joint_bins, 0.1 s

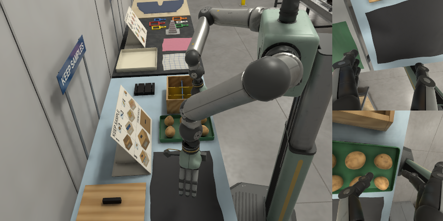R joints 87 29 -117 112 -69 -6 -32, 381 -144 122, -14 -5 -99, -90 -41 15, 66, tips 0 -43 145, 23 102 130, 0 41 146, -23 102 129. L joints -21 119 -10 127 -48 4 -138, 348 440 229, 0 0 -100, 0 -100 0, 126, tips 0 76 145, 23 -74 147, 0 -74 147, -23 -74 147. Torso joints 889. Base. Camera 241 1103 1052, 22 -77 -60, -97 -23 -5

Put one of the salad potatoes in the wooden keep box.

129 124 125 128 127 126 109 133 128 128 128 128 128 128 128 128 128 128 128 128 128 128 128 128 128 128 128 255 128 128 128 128 128 128 128 128 128 128 128 128 128 128 128 128
